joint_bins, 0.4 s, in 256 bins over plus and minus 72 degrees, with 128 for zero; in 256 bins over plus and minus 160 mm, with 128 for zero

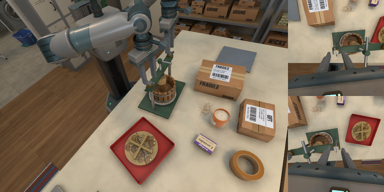R joints 121 23 -102 73 -63 99 -132, 668 -150 272, 0 0 -100, 1 -100 0, 46. L joints 129 19 -109 85 127 -90 80, 597 74 273, 0 0 -100, 35 -94 0, 46. Torso joints 607. Base. Camera 1027 -435 731, -52 34 -78, 68 71 -14

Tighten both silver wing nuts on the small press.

125 129 129 132 125 126 119 91 127 129 127 131 126 131 135 91 128 128 128 128
